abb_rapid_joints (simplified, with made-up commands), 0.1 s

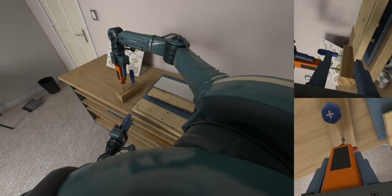R joints 91 33 -88 55 -88 91 104, 607 -280 203, 0 5 -100, -99 -13 -1, 42. L joints 49 17 -106 99 -67 -38 28, 369 -165 94, 50 -87 0, -1 0 -100, 40. Torso joints 469. Base. Head -40 46. Camera 91 -52 548, 53 -45 -72, -64 -77 0
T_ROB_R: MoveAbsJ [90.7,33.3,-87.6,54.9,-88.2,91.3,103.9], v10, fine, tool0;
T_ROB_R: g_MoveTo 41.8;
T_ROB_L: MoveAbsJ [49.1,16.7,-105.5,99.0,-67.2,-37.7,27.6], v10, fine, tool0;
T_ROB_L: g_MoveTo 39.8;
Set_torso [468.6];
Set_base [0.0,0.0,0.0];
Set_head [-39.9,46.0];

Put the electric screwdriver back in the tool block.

T_ROB_R: MoveAbsJ [88.6,33.5,-88.0,55.2,-88.8,89.0,103.9], v150, fine, tool0;
T_ROB_R: g_MoveTo 31.9;
Set_base [-0.2,-0.1,0.0];
